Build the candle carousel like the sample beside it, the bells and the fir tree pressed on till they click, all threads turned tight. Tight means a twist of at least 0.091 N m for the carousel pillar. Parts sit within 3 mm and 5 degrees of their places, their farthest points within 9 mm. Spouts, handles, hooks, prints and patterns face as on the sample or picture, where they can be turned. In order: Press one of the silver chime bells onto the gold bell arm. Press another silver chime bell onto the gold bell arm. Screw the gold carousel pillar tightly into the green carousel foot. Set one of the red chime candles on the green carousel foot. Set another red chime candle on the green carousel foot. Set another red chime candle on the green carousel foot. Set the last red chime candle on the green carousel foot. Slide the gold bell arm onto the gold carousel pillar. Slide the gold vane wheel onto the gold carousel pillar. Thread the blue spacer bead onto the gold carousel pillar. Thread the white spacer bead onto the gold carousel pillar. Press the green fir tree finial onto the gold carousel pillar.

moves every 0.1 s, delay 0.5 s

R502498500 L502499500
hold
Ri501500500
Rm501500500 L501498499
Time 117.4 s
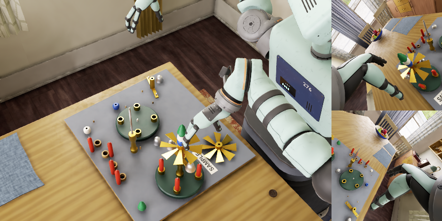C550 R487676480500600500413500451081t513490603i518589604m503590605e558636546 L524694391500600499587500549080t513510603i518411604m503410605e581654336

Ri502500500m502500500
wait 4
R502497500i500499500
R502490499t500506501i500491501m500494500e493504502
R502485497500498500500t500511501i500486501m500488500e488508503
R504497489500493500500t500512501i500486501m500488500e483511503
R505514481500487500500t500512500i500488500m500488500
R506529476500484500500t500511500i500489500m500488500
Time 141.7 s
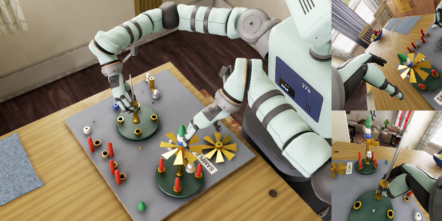C550 R476725446549587494489500401018t513523604i520553605m506554605e506698522 L524694391500600499587500549080t513510603i518411604m503410605e581654336

R502498500
hold
hold
R502501499500500502500
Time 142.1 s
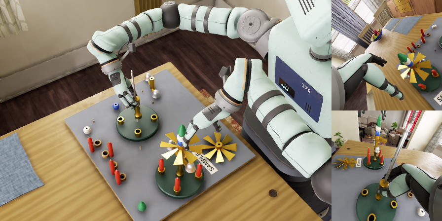C550 R477729452550587499498500400018t513523604i520553605m506554605e507699524 L524694390500600499587500549080t513510603i518411604m503410605e581654336

R502504499500500504500
R501504499
R501504500
R502504500
R502504500499501500500
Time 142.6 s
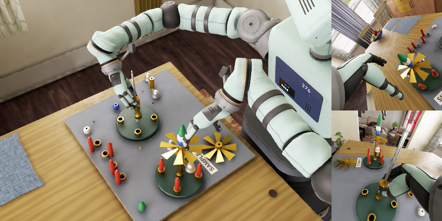C550 R477729452550587500498500400018t513523604i520553605m506554605e507699524 L524694391500600499587500549080t513510603i518411604m503410605e581654336

R501502500499508501500
R501500501500515501500
R502499502500518500500
R502499501500518500500
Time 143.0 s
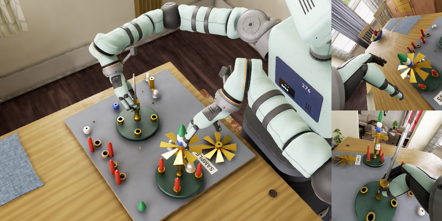C550 R477732452547588500498500400018t513523604i520553605m506554605e508700525 L524694391500600499587500549080t513510603i518411604m503410605e581654336

R502499501500518500500
R502498502500517500500
R502498501500510500500
hold
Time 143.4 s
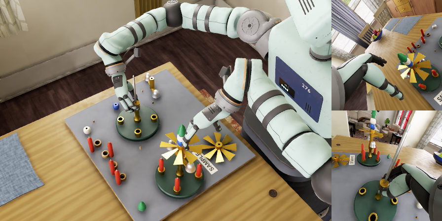C550 R477734452546589492483500401018t513523604i520553605m506554605e510701529 L524694391500600499587500549080t513510603i518411604m503410605e581654336

hold
R501499500500496499500t501510497i499495498m499495498
R501498500500492498500t500503499i500498499m500498499
R501498500500491497500t500499500i500501500m500501500
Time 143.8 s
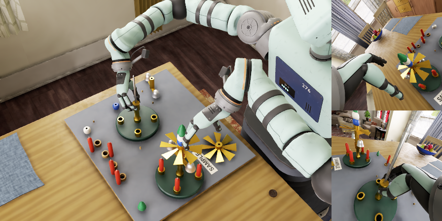C550 R477734452542588481459500409018t513523604i520554605m506554605e515698537 L524694391500600499587500549080t513510603i518411604m503410605e581654336

R502498500499491497500t500498500i500501500m500501500
R502498500499491498500t500498500i500502500m500502500
R500499499500491498500t500497500i500502500m500502500
R491499495500491497500t500495500i500506500m500506500
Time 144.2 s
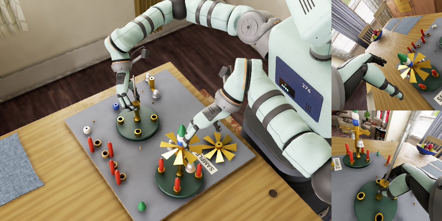C550 R477734452544588482462500408018t513524604i520554605m505554605e515698536 L524694390500600499587500549080t513510603i518411604m503410605e581654336

R486500491499491497500
R505499491500491498500i499503500m500503500
R526498496500491498500
R525498508499492498500
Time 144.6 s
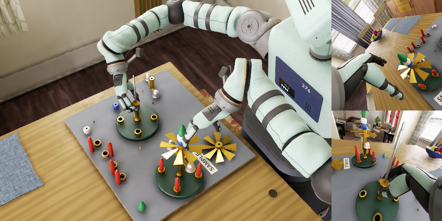C550 R477734452550586487475500403023t513521604i521557605m505557605e512700532 L524694391500600499587500549080t513510603i518411604m503410605e581654336

R510498518499492498500t502503500
R486498514t501501500
R468499503t500501500
R476499490501500500500
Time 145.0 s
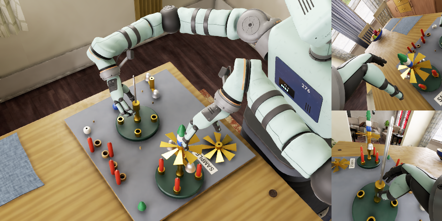C550 R476734450555583495489501401035t511514604i520562605m505562605e507702523 L524694390500600499587500548080t513510603i518411604m503410605e581654336

R496499482
R519498486
R533497496
R526497510
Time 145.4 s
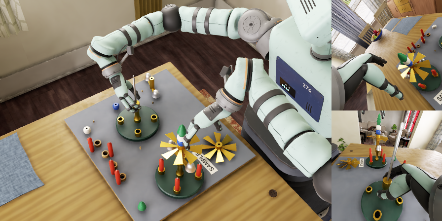C550 R476734454557582498498499400036t513517604i520565606m506565606e508702524 L525694391500600499587500549080t513510603i518411604m503410605e581654336

R509498519t502503500
R484499514t501501500
R467499503
R476499490
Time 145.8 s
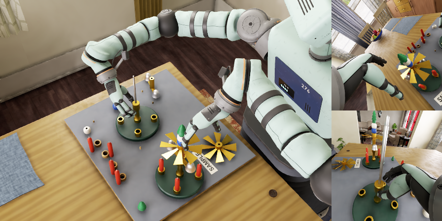C550 R476734449557582499498500400035t511514604i520562605m505562605e505703519 L524694391500600499587500548080t513510603i518411604m503410605e581654336

R496499481e493499480
R519498486
R533497497
R526498510
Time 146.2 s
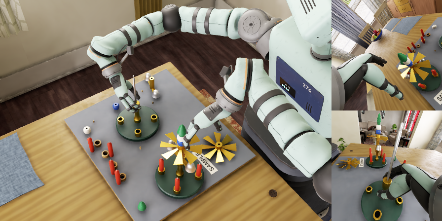C550 R476734454557582499498500400036t513517604i520565606m506566606e508702524 L525694390500600499587500549080t513510603i518411604m503410605e581654336

R509498518
R484498514
R467499503
R476499490
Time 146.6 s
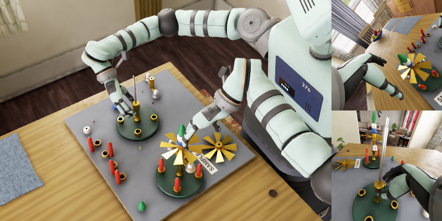C550 R476734450557582499498500400035t511514605i520562605m505562605e505702519 L524694391500600499587500548080t513510603i518411604m503410605e581654336

R497499482
R519498486
R532497496
R526497510
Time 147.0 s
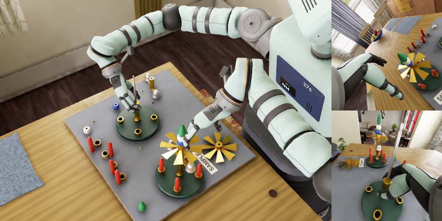C550 R476734454557582499498500400036t513517604i520565606m506566606e508701524 L524694390500600499587500549080t513510603i518411604m503410605e581654336

R509498518
R484499514
R467499503
R476499490
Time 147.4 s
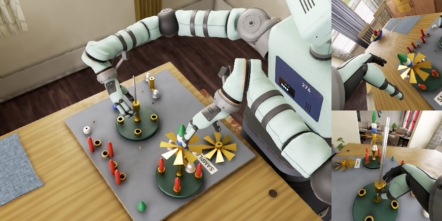C550 R477734449557582499498500400035t511514605i520562605m505562605e505702519 L524694391500600499587500548080t513510603i518411604m503410605e581654336

R497499482
R519498486
R532497496
R526497510
